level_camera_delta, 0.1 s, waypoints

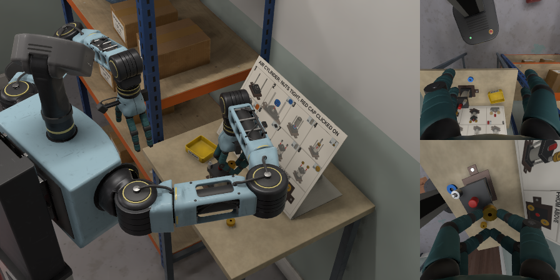R 73 1126 1060, 1 100 -8, 98 0 20, 19, tips 19 -17 130, 19 18 130, -19 5 127, -19 -6 127. L -202 1023 1102, 0 100 0, -48 0 88, 112, tips 19 66 131, 19 -66 131, -19 -66 131, -19 66 131. Base. Camera 1255, 0 69 72, 100 -1 0

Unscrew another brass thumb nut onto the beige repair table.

R510500506500424500485t500516493i500477490m500488494r500512494 L501500500 B500500500
